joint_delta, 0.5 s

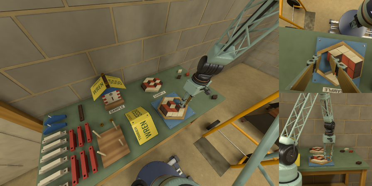R joints -17 29 130 1 22 -43, 570 167 65, 0 0 -100, -87 50 0, 40. Torso joints 46. Base. Camera 46 251 671, 54 34 -77, 53 -85 0

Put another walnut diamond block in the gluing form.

R543503459492536559506 B500500500
